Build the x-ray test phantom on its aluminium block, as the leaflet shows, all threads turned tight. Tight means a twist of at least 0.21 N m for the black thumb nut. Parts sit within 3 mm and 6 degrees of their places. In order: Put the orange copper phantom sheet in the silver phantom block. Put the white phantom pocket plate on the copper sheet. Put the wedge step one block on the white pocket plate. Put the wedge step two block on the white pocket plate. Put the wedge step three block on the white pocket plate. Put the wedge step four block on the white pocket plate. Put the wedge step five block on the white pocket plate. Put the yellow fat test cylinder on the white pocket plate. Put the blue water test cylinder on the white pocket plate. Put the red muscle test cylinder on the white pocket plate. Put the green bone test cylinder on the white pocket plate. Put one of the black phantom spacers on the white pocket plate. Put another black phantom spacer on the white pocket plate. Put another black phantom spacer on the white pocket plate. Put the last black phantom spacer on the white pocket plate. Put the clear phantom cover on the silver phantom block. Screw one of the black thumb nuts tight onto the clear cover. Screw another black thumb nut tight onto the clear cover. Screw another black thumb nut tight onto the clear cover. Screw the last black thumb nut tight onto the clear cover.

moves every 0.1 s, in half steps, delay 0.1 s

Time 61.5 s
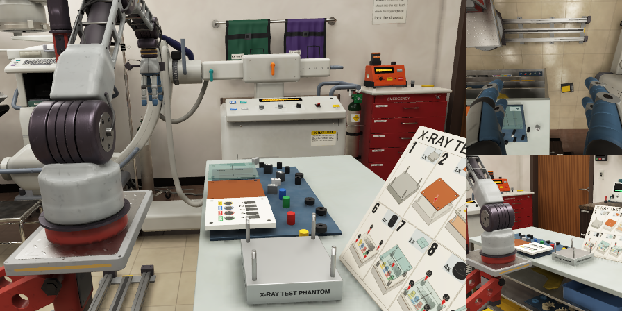C515 R427537599500600500496500600126t518426647i518574647m482574647r482426647e423458506

hold
B500496500
B500487500
B500474500
B499461500
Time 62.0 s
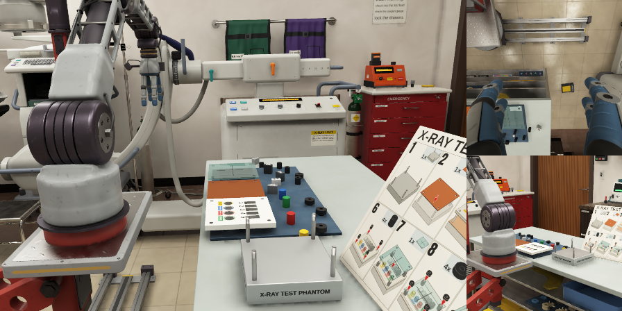C515 R427537596500600500496500600126t518426647i518574647m482574647r482426647e423458504

B499449499
B500441499
B500435499
B499433500
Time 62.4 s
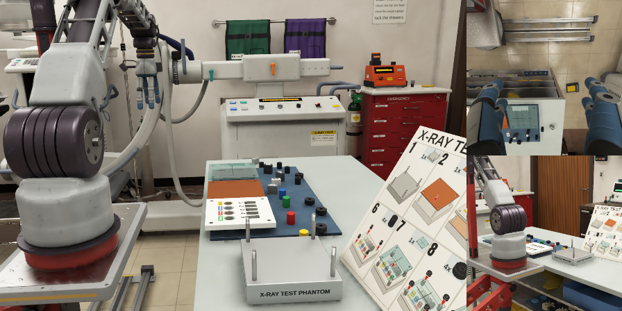C515 R428537574500600500496500600126t518426647i518574647m482574647r482426647e424458485

B499433500
B500437499
B500443499
B499452499
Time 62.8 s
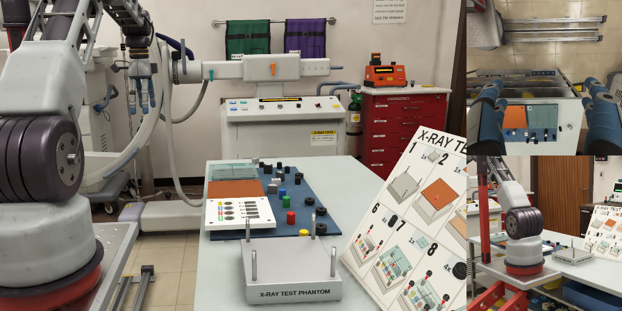C515 R429537550500600500496500600126t518426647i518574647m482574647r482426647e425458457

B499463500
B500476500
B501489500
hold
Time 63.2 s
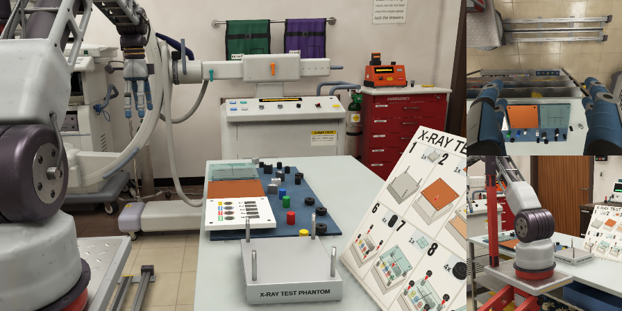C515 R429537533500600500497500600126t518426647i518574647m482574647r482426647e425458441

hold
hold
hold
hold
R536504495500492500500
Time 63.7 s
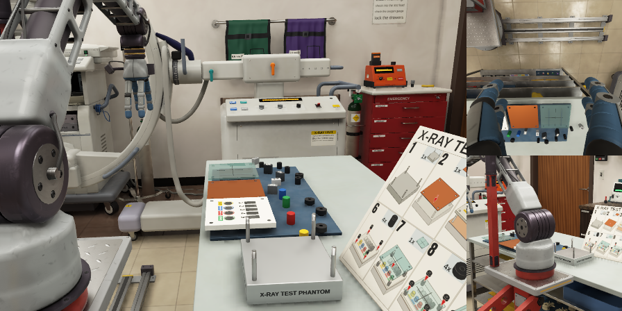C515 R430537534500600500497500600126t518426647i518574647m482574647r482426647e426458440

R575508486500484500500
R618514475500476500500
R635516466500470500500
R647518457500466500500
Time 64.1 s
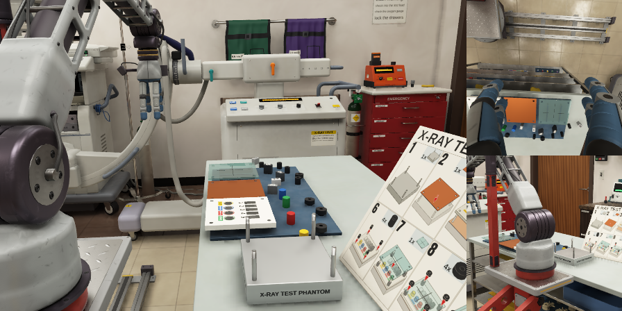C515 R443539531500600500487500599126t518426647i518574647m482574647r482426647e432457439

R640518452500466500500
R631520448500466500500
R624520443501466498500
R616518437501466498500
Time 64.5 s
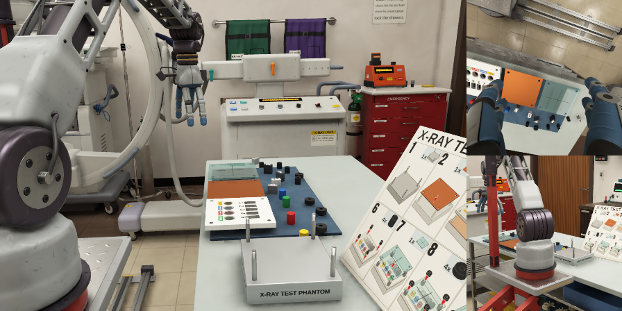C515 R472543521499600500463500593126t518426647i518574647m482574647r482426647e444455434

R610518429498466499500
R602518423498464499500
R595518419500464497500
R589518414501466498500
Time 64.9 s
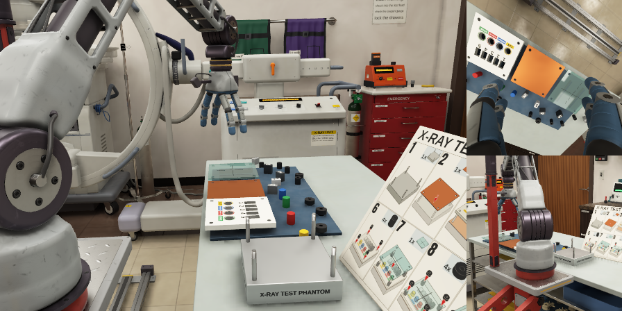C515 R494547507500600500442500581126t518426647i518574647m482574647r482426647e454452427

R579520410500466500500
R573518402498466499500
R566518397498466499500
R558518391498466499500
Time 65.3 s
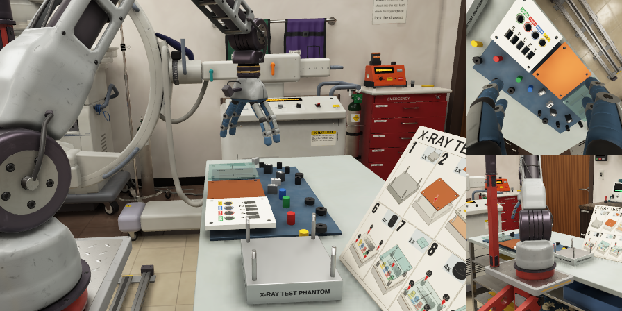C515 R511550488500600500424500564126t518426647i518574647m482574647r482426647e461448417

R551518388500466500500
R544518381500466500500
R537520376498466499500
R529518370498466499500
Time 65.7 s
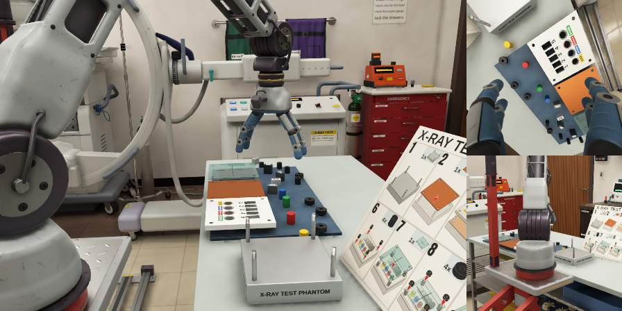C515 R522554464499600501410499544126t518426647i518574647m482574647r482426647e464444406

R523518365498466499500
R514518356498466499500
R507518356498466499500
R501516361500468500500
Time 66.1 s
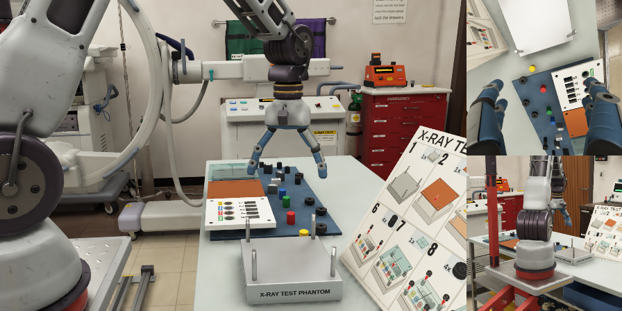C515 R526558437500600500402500521126t518426647i518574647m482574647r482426647e464438393

R497516373500472500500
R493512398498478499500
R494508428497484500500
R496504462
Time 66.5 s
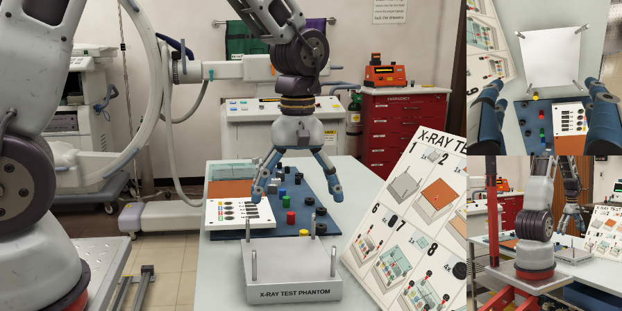C515 R526561411500600501400500501126t518426647i518574647m482574647r482426647e462435382

R499502484
R500500497498500499500
hold
hold
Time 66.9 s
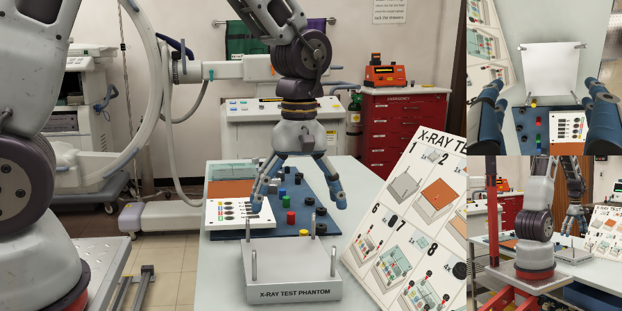C515 R525562405500600500400500498126t518426647i518574647m482574647r482426647e461434380

hold
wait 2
R500500503
hold
hold
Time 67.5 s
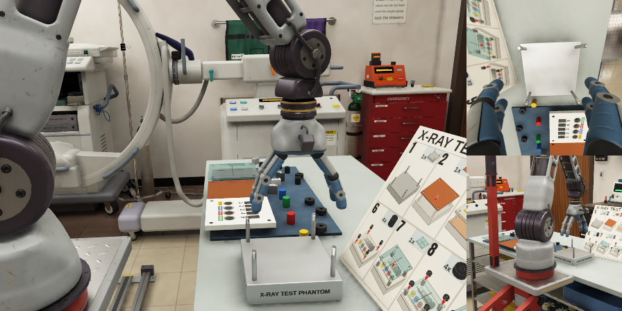C515 R525562406500600500400500498126t518426647i518574647m482574647r482426647e461434380

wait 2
Rt500495498i500505498m500505498r500495498
Rt500486492i500515493m500515493r500485493
Rt500478485i500523486m500523486r500477486
Rt500478483i500523484m500523484r500477484
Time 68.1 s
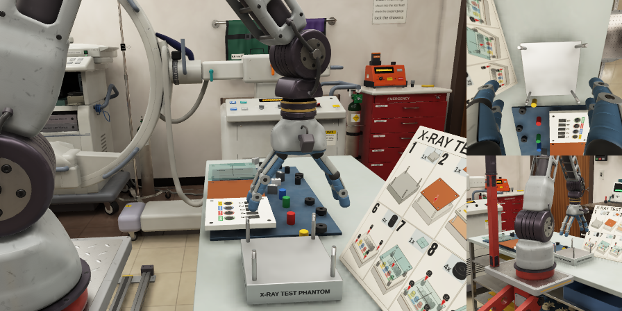C515 R525562406500600500400500498126t518416642i518583643m482583643r482417643e461434380

hold
Rt500494494
hold
hold
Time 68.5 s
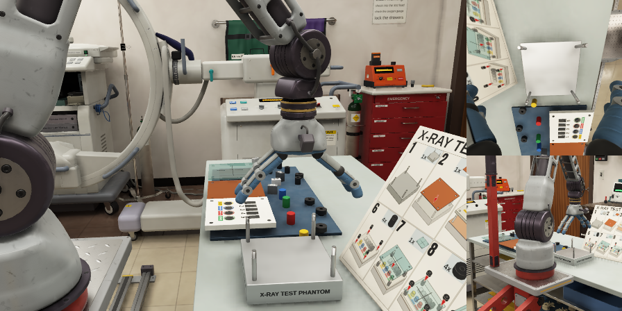C515 R525562406500600500400500498126t518399627i518602629m482602629r482398629e461434380

R495496521t500502501i500499501m500499501r500501501
R487492548t500505504i500495503m500495503r500505503
R477500585500498500500t500505504
R471514610t500505505i500495503m500495503r500505503
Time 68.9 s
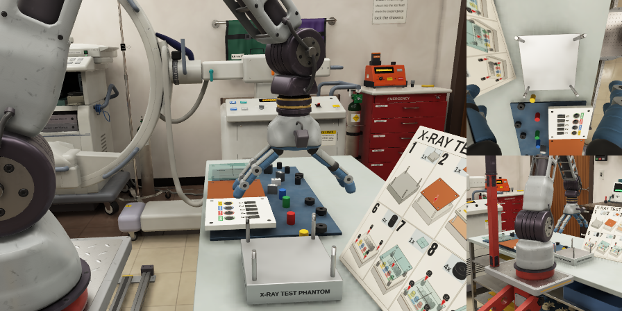C515 R524561412500600500400500498126t518402629i518599631m482599631r482401631e460434381

R466524627t500505505i500495503m500495503r500505503
R465526628t500503502
R465528628t500510505i500485508m500485508r500515508
R465528628t500501501i500498501m500498501r500502501
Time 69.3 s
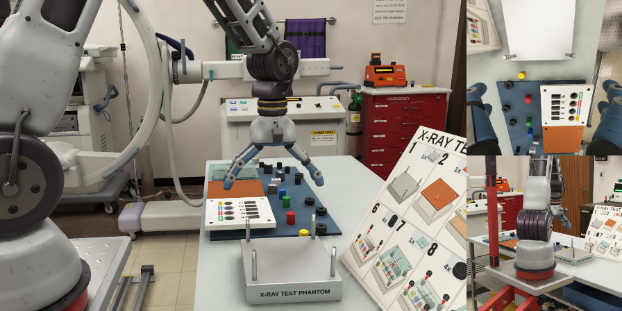C515 R517565438500600499400500497126t518408634i518593634m482593634r482407634e462437393

R466528629t500504503i500495503m500495503r500505503
R466528629t500496498i500505497m500505497r500495497
R465528628
R465526628t500497498
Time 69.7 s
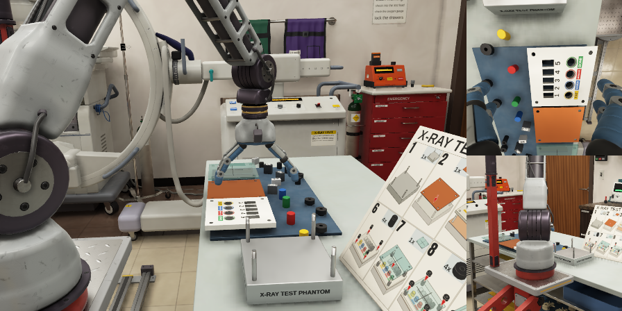C515 R510571464500600499400500497126t518410636i518589637m482589637r482411637e463445409

R465526628
R466528627
R469528616
R472526601
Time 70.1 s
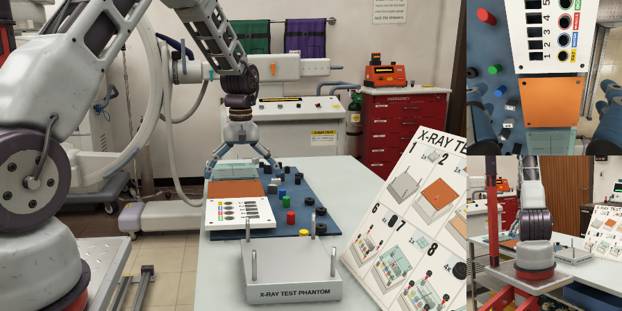C515 R503577490500600499400500497126t518408635i518591635m482591635r482409635e463455425

R480522577
R486520552
R493514527
hold
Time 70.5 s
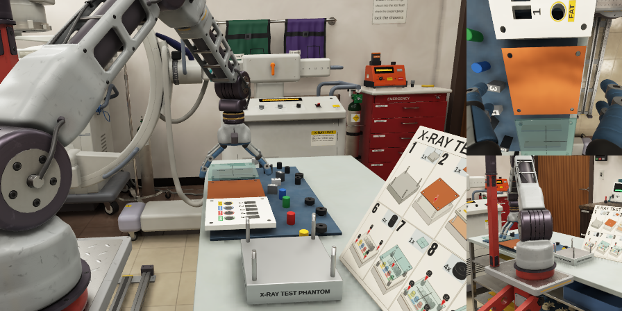C515 R499581505500600499400500497126t518408635i518592635m482592635r482408635e462464436

R500502500
hold
hold
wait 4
R502520501
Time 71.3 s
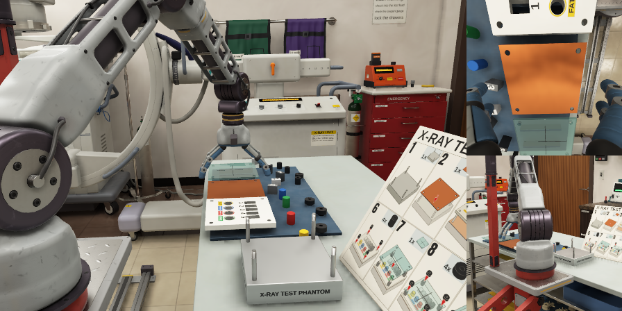C515 R499582505500600500400500497126t518408635i518592635m482592635r482408635e462465437

R505540504502500501500
R503552502
R502548501
R500542500
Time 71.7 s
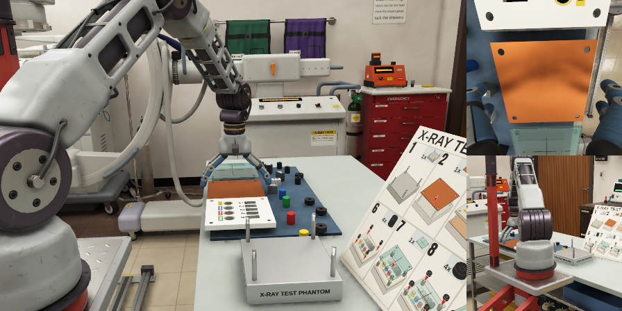C515 R500589506500600500400500497126t518408635i518592635m482592635r482408635e463468439

R500534500
R500522500
R500518500t500502502i500498502m500498502r500502502
R500510500t500506504i500495504m500495504r500505504
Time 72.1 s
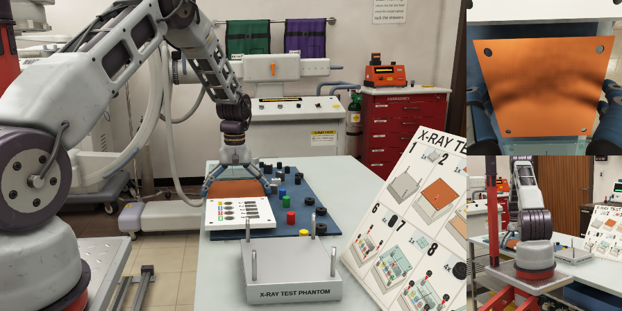C515 R500596506500600500400500497126t518408635i518592635m482592635r482408635e465472442

Rt500509506i500494504m500491506r500509506
Rt500512508i500499500m500499500
Rt500504502i500491504m500491504r500509504
Rt500513505i500475510m500475510r500523509
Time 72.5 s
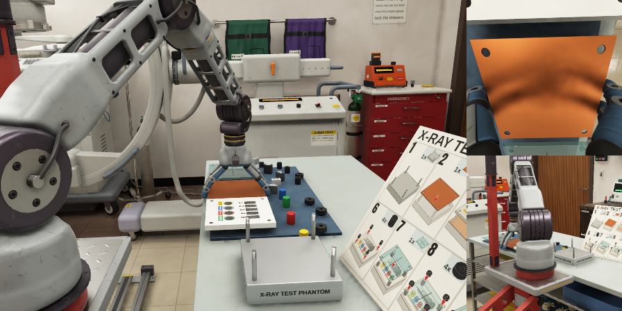C515 R500596506500600501400500497126t518412638i518591636m482591636r482411638e465473442

Rt500522508i500459514m500459514r500537512
Rt500526510i500457513m500457513r500543513
Rt500525509
hold
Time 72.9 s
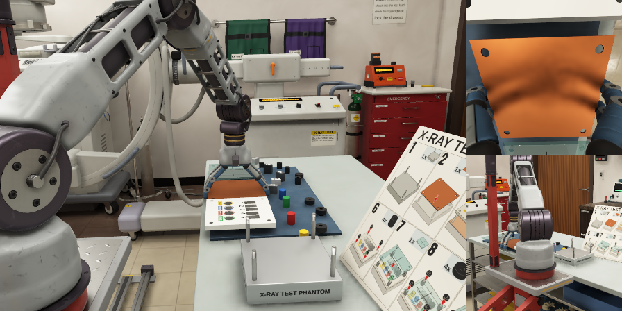C515 R500596506500600501400500497126t518413638i518586638m482586638r482412637e465473442

hold
R500502500
R500496500
R500494500
R498494499
R500494500
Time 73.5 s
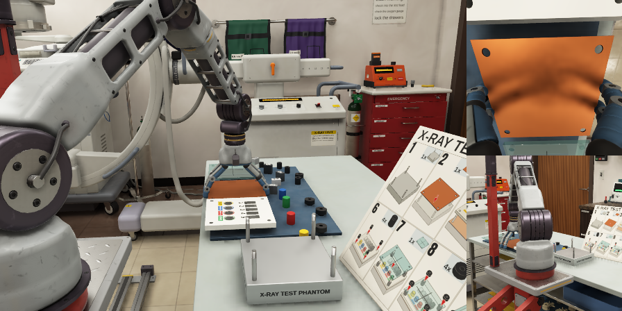C515 R500596506500600500400500497126t518414638i518586638m482586638r482413638e465472442

R500494500
hold
hold
R500496500
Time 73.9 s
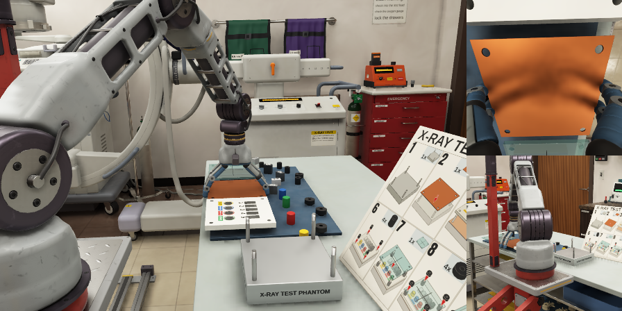C515 R500595506500600500400500497126t518414638i518586638m482586638r482413638e465472441

R500494500
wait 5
Rt500524509i500461512m500461512
hold
Rt500523509i500462512m500462512r500540512
hold
hold
Rt500522508i500463511m500463511
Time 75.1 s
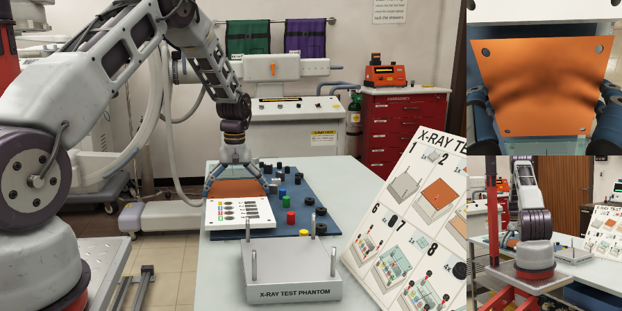C515 R500595506500600500400500497126t518414638i518586638m482586638r482413638e465472441

hold
hold
Rt500524509i500460512m500460512r500542512
hold
hold
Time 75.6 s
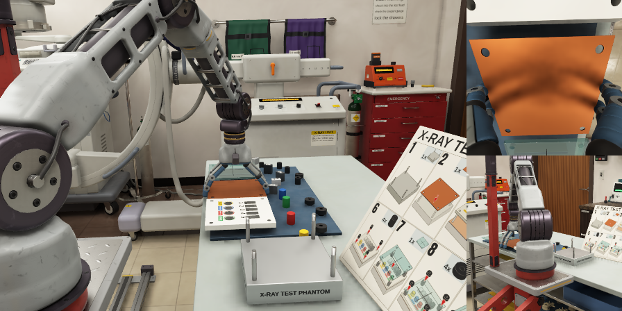C515 R500595506500600500400500497126t518414638i518586638m482586638r482413638e465472441

hold
hold
hold
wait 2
R500500500t500512505i500480508m500480508r500521509
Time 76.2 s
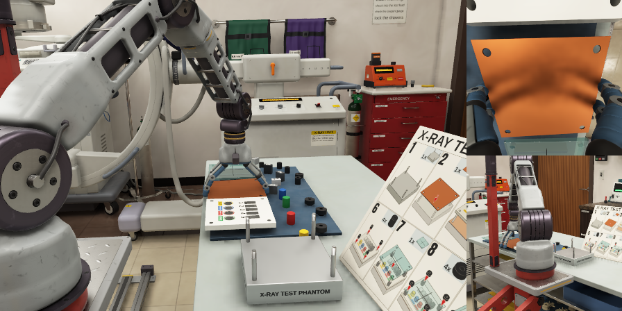C515 R500595506499600501400499497126t518415639i518586638m482586639r482414638e465472441

R500502500t500499500i500500501m500500501r500500501
R500504500i500501500m500501500r500499500
R500506500t500499499i500500499r500500499
Rt500500499i500499500m500499500r500500499
Rt500499499i500499500m500499500r500499499
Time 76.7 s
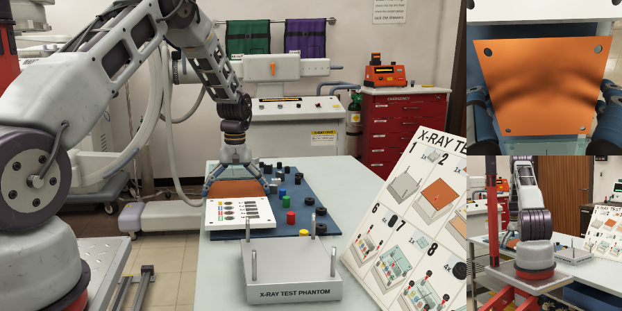C515 R500595506499600501400499497126t518412637i518589637m482589637r482411637e465472441

Rt500498498i500501499m500501498r500498498
Rt500498498r500498499
hold
hold
Rt500499500i500501500m500501500
Rt500498499i500502499m500502499r500499499
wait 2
R500504500498500499500t500498499i500499501m500499501r500501501
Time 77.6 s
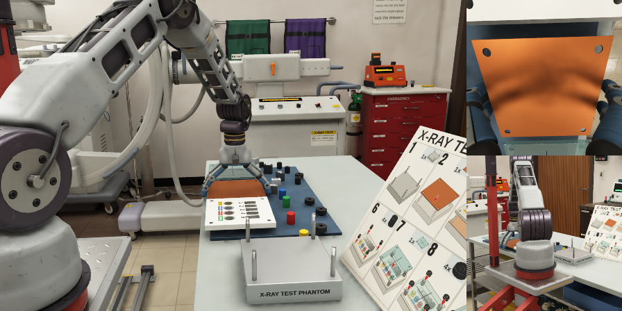C515 R500596506500600500400500497126t518408634i518591635m482592635r482408635e465472442

R500508503t500503502i500492504m500493504r500507504
R500508503498502499500t500499500i500499501m500499501r500501501
R500506500t500503503
Rt500505504i500502499
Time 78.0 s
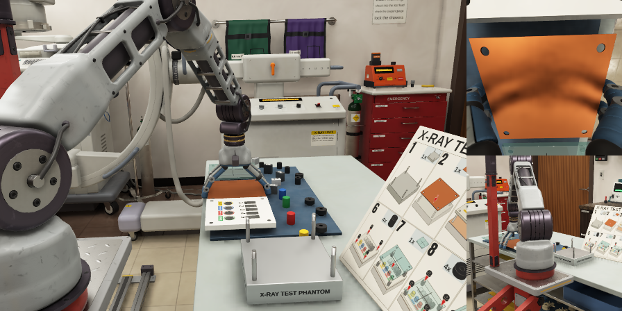C515 R500597506500600500400500497126t518409635i518589636m482590636r482410636e465473442

Rt500509507r500499500
Rt500511508
Rt500505503i500491505m500491505r500508505
Rt500514505i500475511m500476511r500524510
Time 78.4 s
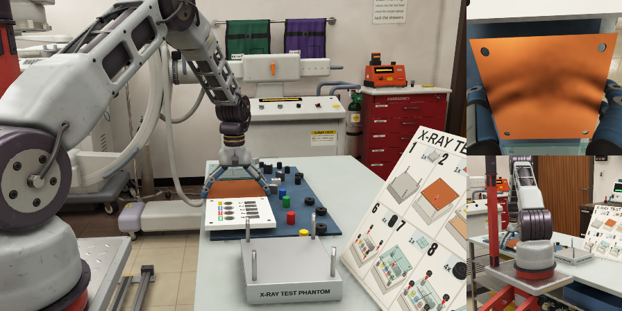C515 R500597506501600500400501498126t518411638i518592635m482592635r482408635e465473442

Rt500524508i500461513m500461513r500538512
Rt500526509i500461512m500460512r500540512
hold
hold
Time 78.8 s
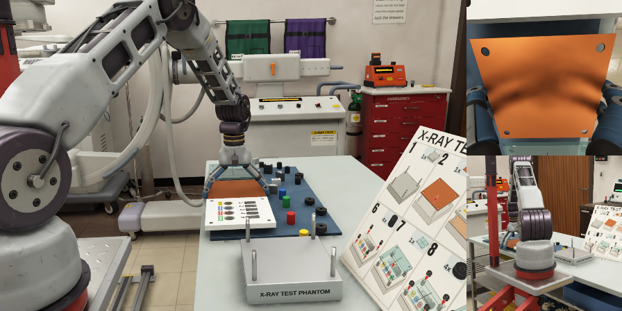C515 R500596506501600500400501498126t518414638i518586637m482586637r482413638e464473442

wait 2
R500502500
R500498500
R500496500
hold
R500494500
R500492500
hold
Ri500464511m500463511r500540511
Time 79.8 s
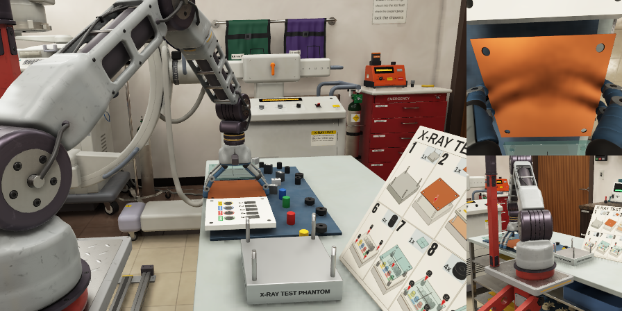C515 R500596506501600499400501498126t518414638i518586637m482586637r482413638e464473442

hold
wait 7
R500494500
R500490500
R500482500
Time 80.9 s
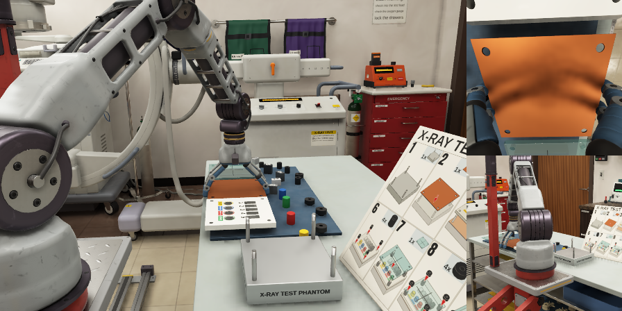C515 R500595506501600499400501498126t518414638i518586637m482587637r482414638e464473442

R500474500
R500464497
R500462493
R506462482
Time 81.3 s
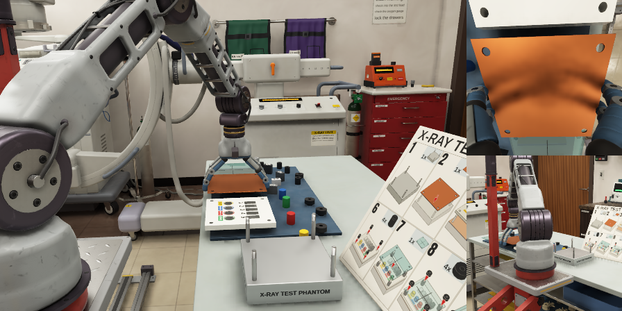C515 R500591506501600500400501498126t518414638i518586637m482587637r482414638e464470440

R512462467
R520462443
R524462423
R532464407
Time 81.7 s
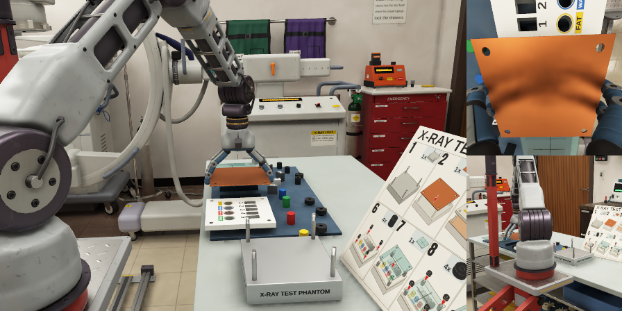C515 R503583497501600500400501498126t518414638i518586637m482587637r482414638e463463434

R535466396i500465511m500464511r500541511
R539470390
R539474387
R538482389
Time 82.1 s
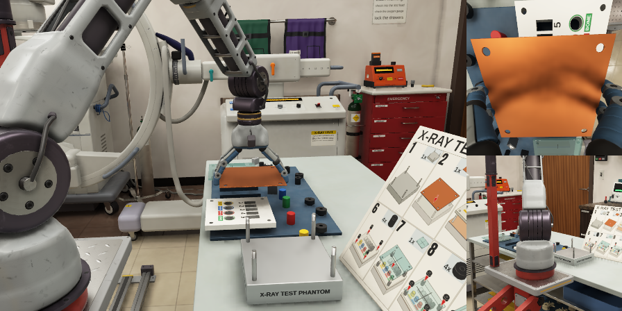C515 R510576476500600500400500498126t518414638i518587637m482587637r482414638e465453421

R535488389
R532494389
R528494389
R522496389
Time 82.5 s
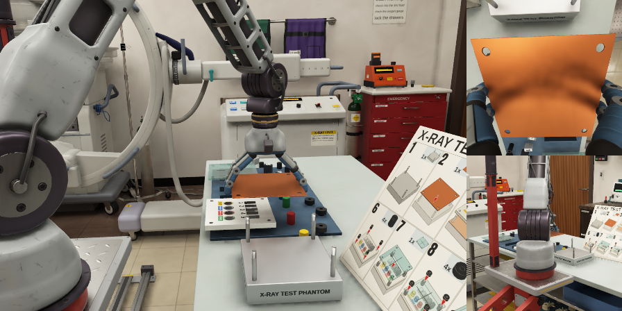C515 R517575453500600500400500498126t518414638i518586637m482587637r482414638e467446408

R515498389
R511498388500498497500
R508498389
R505498389500500500500
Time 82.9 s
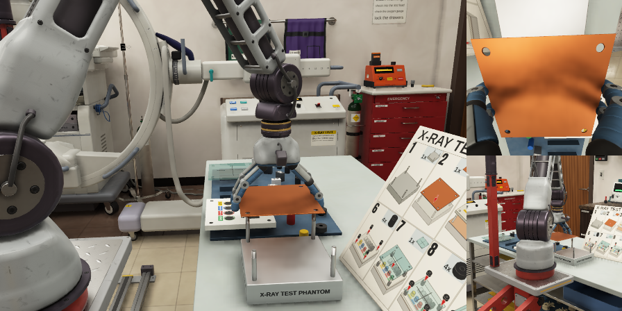C515 R520575430501600500400501497126t518414638i518587637m482587637r482414638e467441396

R505502396
R504502411
R504502428
R504500451498500499500
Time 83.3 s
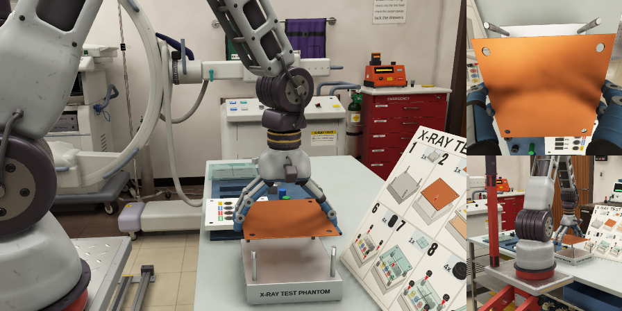C515 R520575410501600501400501497126t518414638i518587637m482587637r482414638e467438386

R501500471
R500498487
hold
Rr500542511
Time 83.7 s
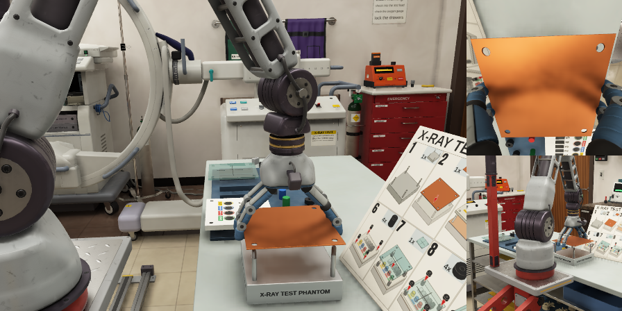C515 R521576404501600501400501497126t518414638i518587637m482587637r482414638e467437382

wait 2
R500500500
R502504501
R502508501
R500510500
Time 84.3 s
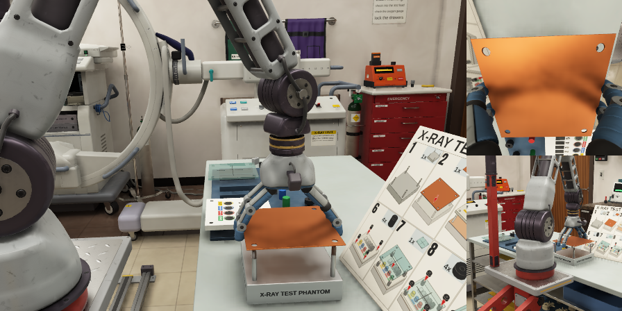C515 R521576404501600500400501497126t518414638i518587637m482587637r482414638e468437383

R500510500
R500510500
R500508500
R500506500
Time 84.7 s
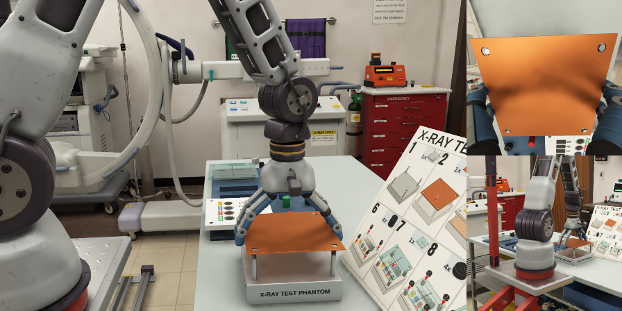C515 R521579404501600500400501497126t518415639i518587637m482587637r482414638e469438383

hold
hold
R500496500
R500498500
R500510500
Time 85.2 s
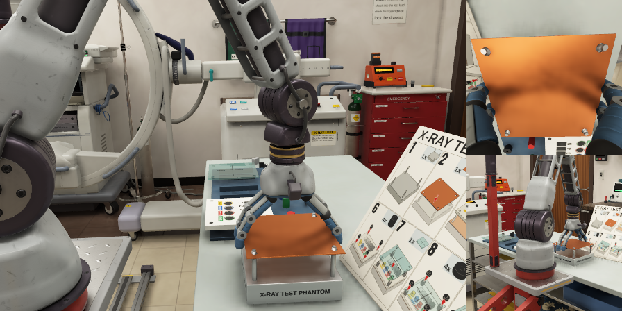C515 R521580404501600500400501497126t518415639i518587637m482587637r482414638e470439384

R500524500
R500532500
R500534500
R500534500
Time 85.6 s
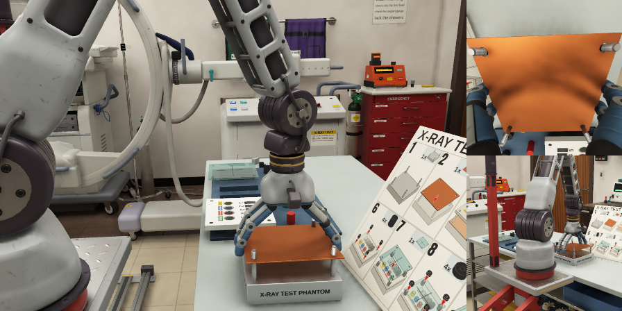C515 R521584404501600500400501497126t518415639i518587637m482587637r482415638e473441385

R500526500
R500518500
R500514500t500517507i500474510m500472510r500531510
R500508500t500505503i500492505m500491505r500510505
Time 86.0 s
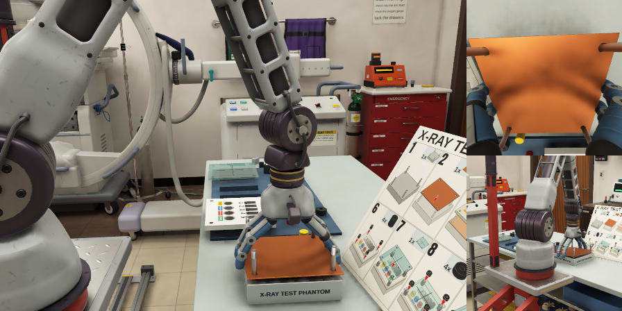C515 R521590404501600500400501497126t518415639i518587637m482587637r482415638e478444387

R500506500t500499500i500501500m500501500r500499500
Rt500499499
R500504500t500499499i500500499m500501500r500499499
Rt500499499i500501500
